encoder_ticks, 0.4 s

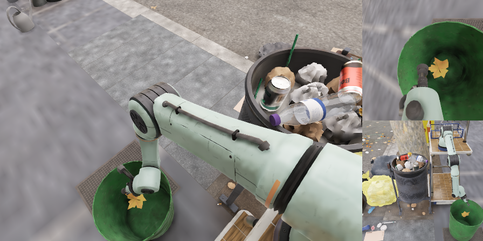R joints -2 103 9 72 135 35 19, 774 162 535, 48 52 -71, 49 -83 -27, 40. Camera 420 77 1368, 44 -34 -83, -69 -72 -7
2027,3215,2147,2872,3588,2451,2259,40

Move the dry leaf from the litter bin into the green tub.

2032,3188,2143,2919,3604,2467,2241,40
